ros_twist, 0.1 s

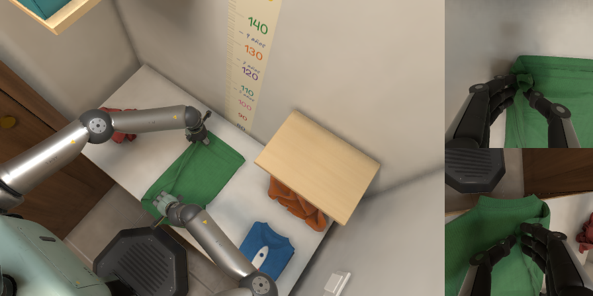R 386 9 36, 0 50 -86, 0 86 50, 7, tips 0 -14 145, 23 11 146, 0 11 146, -23 11 147. L 688 78 26, 9 -1 -100, -1 -100 1, 13, tips 0 17 145, 23 -13 147, 0 -14 147, -23 -16 147. Base. Camera 371 -287 1176, 28 21 -94, 62 -78 1

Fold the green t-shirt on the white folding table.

right_twist: {linear: {x: -0.007, y: -0.018, z: 0.001}, angular: {x: 0.00, y: 0.00, z: 0.00}}
right_gripper: {position: 0.014}
right_thumb: {thumb_x: 0.000, thumb_y: -0.031, thumb_z: -0.002}
right_index: {index_x: 0.000, index_y: 0.037, index_z: -0.002}
right_middle: {middle_x: 0.000, middle_y: 0.036, middle_z: 0.002}
right_ring: {ring_x: 0.000, ring_y: 0.042, ring_z: -0.002}
left_twist: {linear: {x: 0.004, y: -0.034, z: 0.003}, angular: {x: 0.00, y: 0.00, z: 0.00}}
left_gripper: {position: 0.019}
left_thumb: {thumb_x: 0.000, thumb_y: 0.026, thumb_z: 0.001}
left_index: {index_x: 0.000, index_y: -0.029, index_z: 0.002}
left_middle: {middle_x: 0.000, middle_y: -0.026, middle_z: 0.002}
left_ring: {ring_x: 0.000, ring_y: -0.034, ring_z: -0.008}
cmd_vel: {linear: {x: 0.000, y: 0.000}, angular: {z: 0.00}}
